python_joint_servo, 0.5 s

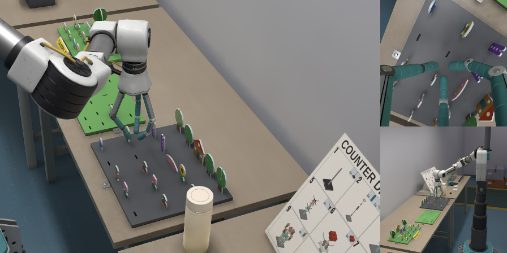R joints 49 53 -77 111 59 -80 64, 488 -251 90, 0 -1 -100, 100 -10 1, 19, tips 0 -16 199, 13 8 200, -13 8 199. Torso joints 469. Base. Camera -99 -1442 1124, 43 67 -60, 86 -50 5
arm.servo_j([0.858, 0.920, -1.352, 1.929, 1.033, -1.389, 1.109])
arm.gripper.move(0.019)
arm.move_thumb(0.000, -0.016, 0.199)
arm.move_index(0.013, 0.008, 0.200)
arm.move_middle(-0.013, 0.008, 0.199)
torso.move(0.469)
base.move(0.000, 0.000, 0.000)

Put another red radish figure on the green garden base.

arm.servo_j([0.796, 0.955, -1.363, 1.777, 1.031, -1.246, 0.968])
arm.gripper.move(0.018)
arm.move_middle(-0.014, 0.008, 0.200)
